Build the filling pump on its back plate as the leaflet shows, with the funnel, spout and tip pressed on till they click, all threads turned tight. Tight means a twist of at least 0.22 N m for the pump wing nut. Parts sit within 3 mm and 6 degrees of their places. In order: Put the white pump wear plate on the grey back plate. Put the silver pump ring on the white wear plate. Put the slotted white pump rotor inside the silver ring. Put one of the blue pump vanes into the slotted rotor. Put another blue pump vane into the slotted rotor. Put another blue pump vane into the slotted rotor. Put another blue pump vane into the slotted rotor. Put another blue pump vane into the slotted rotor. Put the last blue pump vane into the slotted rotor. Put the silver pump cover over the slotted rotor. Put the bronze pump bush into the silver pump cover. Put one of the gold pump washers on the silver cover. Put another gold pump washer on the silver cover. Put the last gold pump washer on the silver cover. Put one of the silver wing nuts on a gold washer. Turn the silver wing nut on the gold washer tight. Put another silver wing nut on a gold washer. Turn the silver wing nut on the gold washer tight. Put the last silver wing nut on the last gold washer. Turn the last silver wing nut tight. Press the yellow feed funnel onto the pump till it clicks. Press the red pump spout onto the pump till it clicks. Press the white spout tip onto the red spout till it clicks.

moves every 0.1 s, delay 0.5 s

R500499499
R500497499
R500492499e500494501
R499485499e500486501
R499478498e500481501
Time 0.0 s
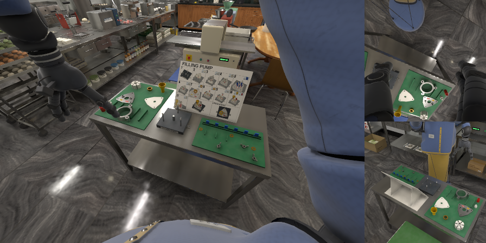C547 R417577335500600499400500497152t500408677i515590678m485590678e524466345

R500474498e501479500
R500474499e501479500
R500478499e500481501
R500480499e500481501
R499480499e500481501
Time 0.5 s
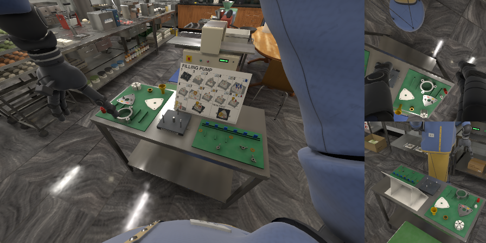C547 R416577335500600499400500497152t500408677i515590678m485590678e524467344

R499479499e500481501
R500480498e500481501
R500479498e500481501
R500479499e500482501
R500480499e500482502
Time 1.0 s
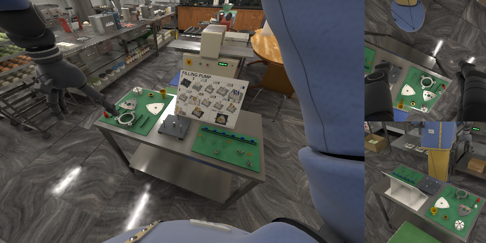C547 R417576335500600499400500497152t500408677i515590678m485590678e525466344

R500485499e499484503
R499491499e499489503
Re499497502
hold
hold
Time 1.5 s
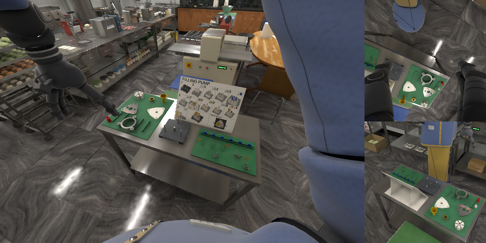C547 R417576335500600499400500497152t500408677i515590678m485590678e524466344

hold
R500498498
B501502499
B502507497
B505515493
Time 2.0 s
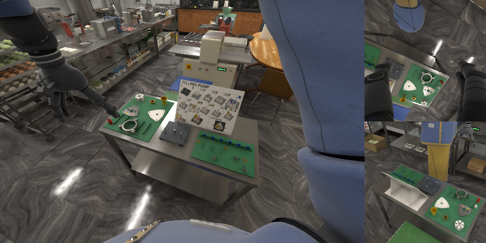C547 R417578335500600499400500497152t500408677i515590678m485590678e524466345

B508523489
B510530486
B512537483
B515543480
B517548477
B519553474
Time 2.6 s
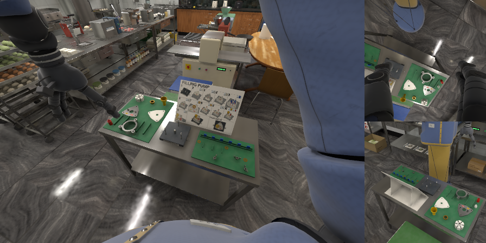C547 R416577335499600499400499497152t500408677i515590678m485590678e523466345

B521558472
B522561471
B523564470
B523566469
B523566469
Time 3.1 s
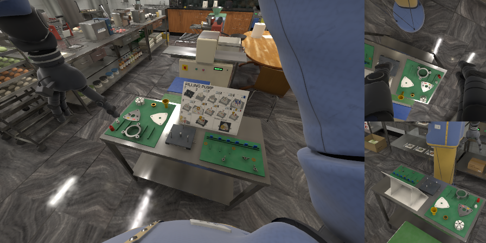C547 R416578335500600499400500497152t500408677i515590678m485590678e524466345

B524566469
B523564469
B522562470
B521558473
B520555474
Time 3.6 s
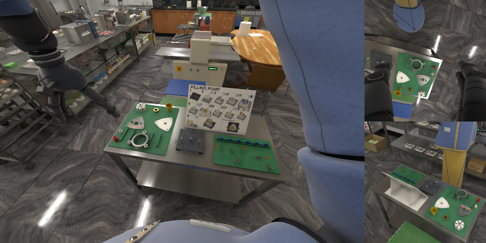C547 R417578335500600499400500497152t500408677i515590678m485590678e524466345

B517550476
B515544480
B513538482
B511531485
B508524489
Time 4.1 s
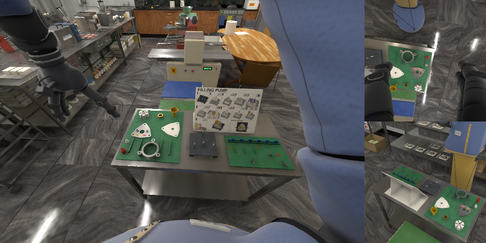C547 R417578335500600499400500497152t500408677i515590678m485590678e525466345

B505516493
B503508496
hold
hold
hold
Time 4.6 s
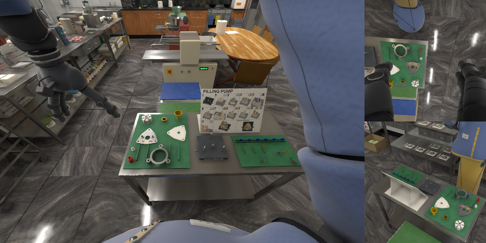C547 R417578335500600499400500497152t500408677i515590678m485590678e525466344

hold
hold
R503498502500498500500t500505500i500495500m500495500
R508497505500496500500t500512500i500488500m500488500
R516502509500492500500t500511500i500489500m500489500
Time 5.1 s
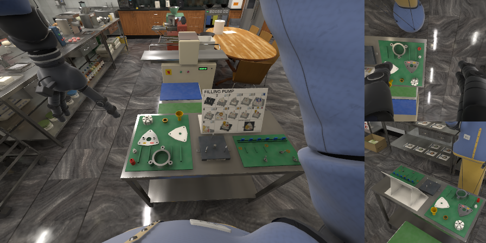C547 R417577335500600499400500497152t500408677i515590678m485590678e524466344

R522511513500488500500t500510499i500490499m500490499
R527520517500482500500t500507499i500490499m500490499
R531526520500477500500t500506500i500490500m500490500e525506510
R533530521501474500500t500506500i500495500m500495500e526506510
R533531521501474500500t500503500i500499500m500499500e526508510
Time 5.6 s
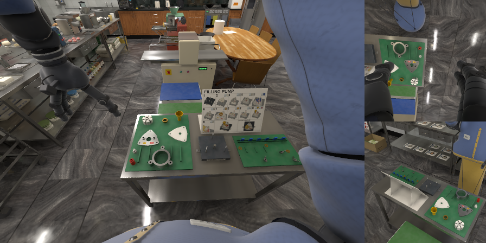C547 R418577336500600499400500494147t500414677i515584679m485584679e527465345

R533533521500473500500t500505502i500492501m500492501e525510510
R534534522500472500500t500499500i500498500m500498500
R533535522501473500500t500501500i500498500m500498500
R532535521501473500500t500515500i500490500m500490500
R532535521501473499500t500503500i500501500m500501500
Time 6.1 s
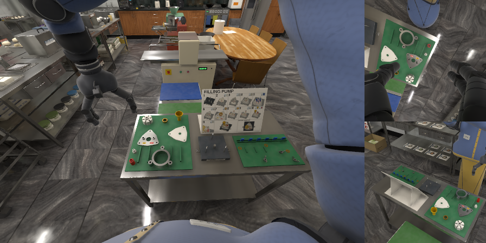C547 R434589347500600499409499458119t500427677i515569678m485569678e539468349

R531535521501473499500t500499499e516512508
R531536521501473500500e516512507
R532536521501473500500e517514508
R532536521501474500500e516516509
R531537520500475500500e514516509
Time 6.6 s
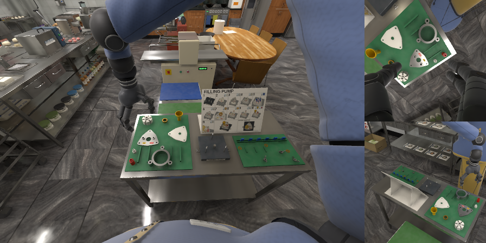C547 R452609359499600499442499418107t500433677i515563678m485563678e552474355

R530536520501475500500e513518509
R530537520501475499500e515522511
R529537519501477499500e523534515
R528536518501479500500e526538515
R525533516501482500500e526538513
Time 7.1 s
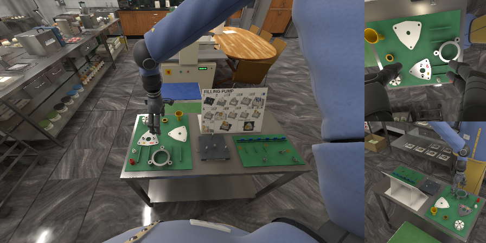C547 R470629371500600500490499401111t500432677i515566678m485566678e561481359

R520529513501486500500e522536511
R515524509500491499500e519535510
R510519507501494499500e517532508
R505514503501497500500e511523505
R503510501
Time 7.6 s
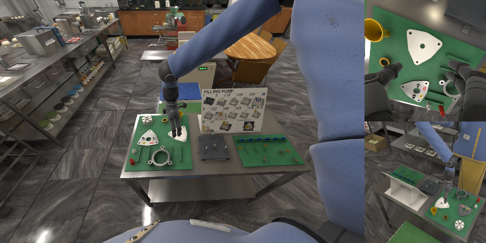C547 R487650382500600500535500406111t500432676i515566678m485566678e572496365

hold
R499500499
R499499499500499500500
hold
hold
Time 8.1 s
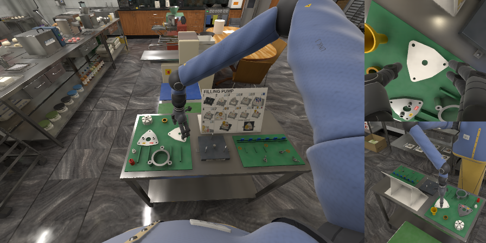C547 R495663387500600500550500413111t500432676i515566678m485566678e581512369

hold
hold
hold
R498498498
hold
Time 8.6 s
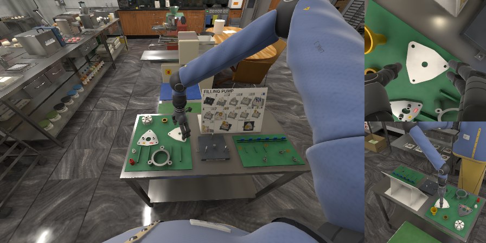C547 R495665388499600500551500414111t500432676i515566678m485566678e581513370

R498498498
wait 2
R499503496
R498508494500499499500
R498511494
R498510496
R499508498
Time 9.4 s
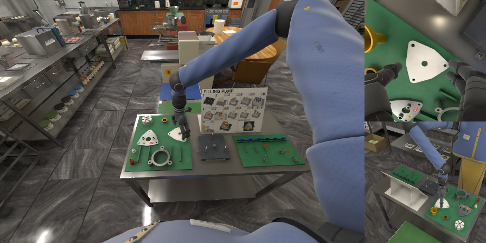C547 R495664387499600500551500414111t500432676i515566678m485566678e581513370

R499506499
hold
hold
Rt500506500i500497500m500497500
Rt500514500i500489500m500489500
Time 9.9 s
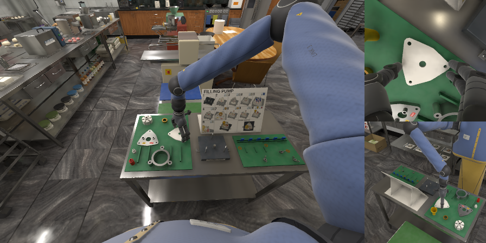C547 R495669385500600500552500414111t500432676i515566678m485566678e579516371

hold
Ri500488500m500489500
Ri500501500m500501500
Rt500503501i500493500m500493500
Rt500514500i500484500m500484500
Rt500524498i500476499m500476499
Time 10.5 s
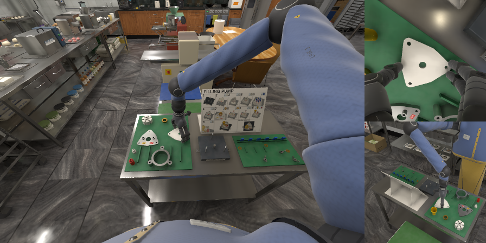C547 R494671386500600500552500414105t500436676i515564678m485563678e579517371

hold
R499497499
R499493499
R499488499m500478498
R499486499
R499488499
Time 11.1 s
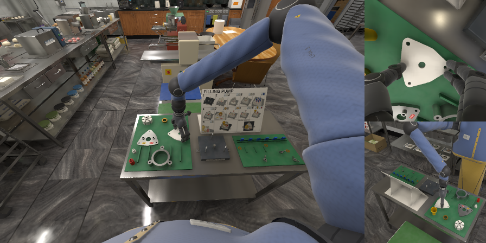C547 R494670385500600500552499414095t500442677i515560678m485558678e579517371

R499491499
hold
hold
hold
R500491498e501494498
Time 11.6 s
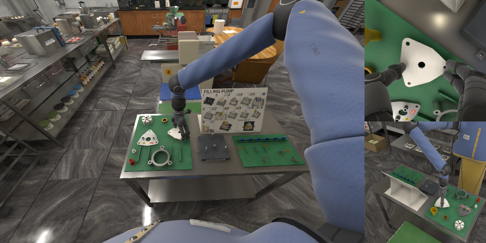C547 R495666385500600500552500414094t500442677i515559678m485558678e580515370

R502484497500501500500e505489496
R507477494500505500500e514487494
R514472490500511500500e522486491
R523472485500519500500e531486488
R528476481500526500500
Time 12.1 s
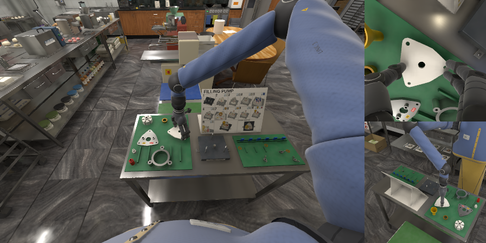C547 R495665385500600500552500414094t500442677i515559678m485558678e581513370

R531480480500530500500
R531484480499531500500
R530487481499531499500e536500487
R529490481499531499500e533498486
R529492481499531499500e534500485
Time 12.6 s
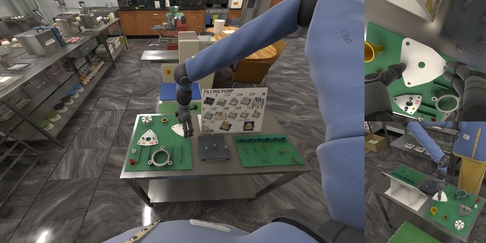C547 R503652380500600500531500405094t500442677i515559678m485558678e590505365

R530493480499531499500e536502484
R530495480500531500500e535504483
R529497481500530499500
R527499483499527499500
R524500484499524499500
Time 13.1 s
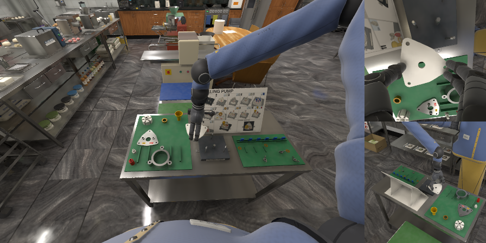C547 R520645370500600499472499404094t500442677i515559678m485558678e610503357

R521503486500519500500
R517505488500514500500e520506488
R511506491499508499500e511505494
R504505496500503499500e507505498
R501503498
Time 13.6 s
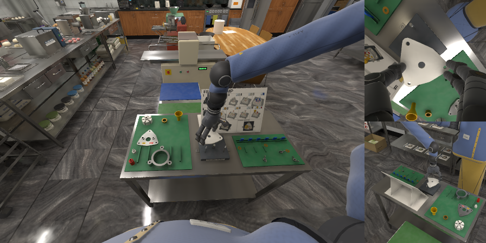C547 R536644360500600499426499433094t500442677i515559678m485558678e628505348

hold
hold
hold
hold
hold
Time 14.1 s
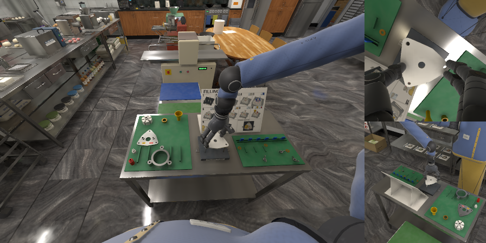C547 R543647356500600499414499448094t500442677i515559678m485558678e636508344

hold
R500502500
R501506501
R500506500e507512500
R499504500e508515500
R499503499e508517500
R499503499e507516500
R499506498
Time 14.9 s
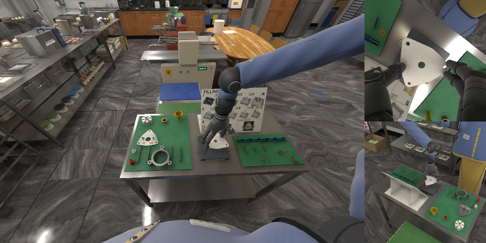C547 R543648356500600499415499448094t500442677i515559678m485558678e636509344

R499509499
R499508499
R499505499
R499502498
hold
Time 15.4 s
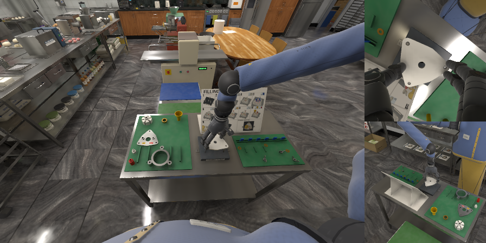C547 R544651357500600499415499448094t500442677i515559678m485558678e638516345

R499498499
hold
hold
R499506499
R499514499
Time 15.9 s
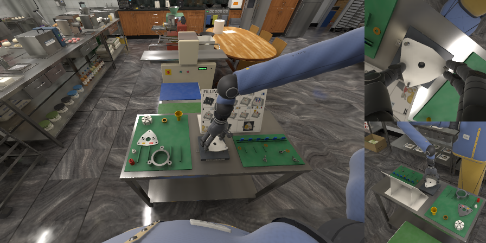C547 R544655357500600499415499448094t500442677i515559678m485558678e638519346

R499519499
R499520499
R499516499
R499511498e499508502
R499504498
R499500499
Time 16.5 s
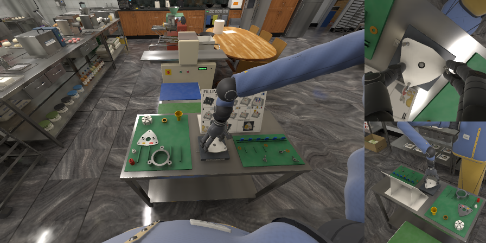C547 R544660357500600499415499448094t500442677i515559678m485558678e638521347

hold
hold
Rt500522498i500480499m500481499
Rt500511500i500490500m500491500
Rt500498500i500501500m500502500
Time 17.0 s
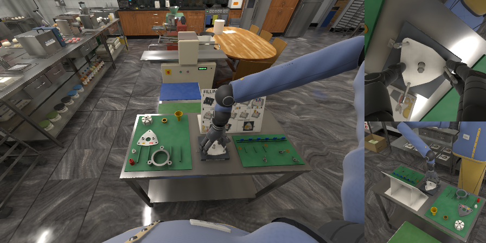C547 R544666357500600499415499448094t500441677i515559678m485558678e636527349

Rt500494500i500504500m500506500
Rt500493500i500505500m500507500
Rt500492499i500505499m500507499
Rm500502499
Rt500495499i500501500
R499496499i500499500m500499500
R499489499t500497500
R499480499t500500501
R498473499t500502500
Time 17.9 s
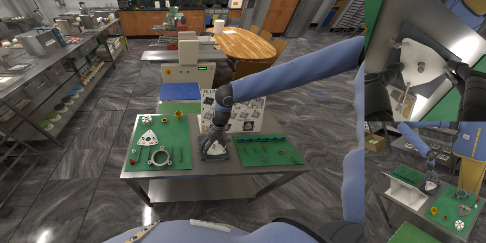C547 R544666357500600499415500448104t500437677i515563678m485564678e636527349

R498470498t500495500i500508500m500508500e506480491
R498472499t500487500i500515500m500515500
R492476497499496500500m500513500
R483481495499491500500t500493500
R472486493500483500500
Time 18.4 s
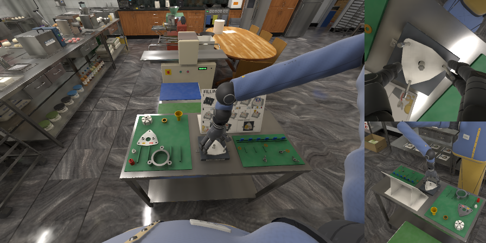C547 R544662357500600499415499448109t500432676i515564678m485564678e637524348

R460491490500472499500i500501500e463490522
R453495489500464500500e454489524
R448498487500459500500
R447500486500456500500
R447502486500455501500
